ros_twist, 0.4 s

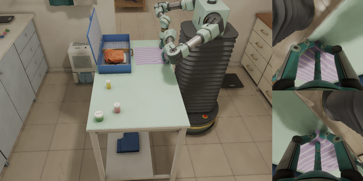R 332 -125 856, 1 0 -100, -26 97 0, 19, tips 0 -12 147, 12 7 147, -22 14 147. L 328 112 855, 0 0 -100, 27 96 0, 21, tips 0 10 147, 16 -9 147, -24 -14 146. Base. Camera 650 1597 1855, -3 -75 -66, -100 5 -1

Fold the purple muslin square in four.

right_twist: {linear: {x: 0.000, y: 0.001, z: 0.000}, angular: {x: 0.00, y: 0.00, z: 0.00}}
right_gripper: {position: 0.013}
right_thumb: {thumb_x: 0.000, thumb_y: -0.008, thumb_z: 0.001}
right_index: {index_x: -0.012, index_y: -0.006, index_z: -0.002}
right_middle: {middle_x: 0.000, middle_y: 0.000, middle_z: 0.000}
left_twist: {linear: {x: 0.000, y: 0.000, z: 0.000}, angular: {x: 0.00, y: 0.00, z: 0.00}}
left_gripper: {position: 0.009}
left_thumb: {thumb_x: 0.000, thumb_y: -0.010, thumb_z: -0.007}
left_index: {index_x: -0.016, index_y: 0.008, index_z: -0.007}
left_middle: {middle_x: 0.015, middle_y: 0.007, middle_z: -0.005}
cmd_vel: {linear: {x: 0.000, y: 0.000}, angular: {z: 0.000}}
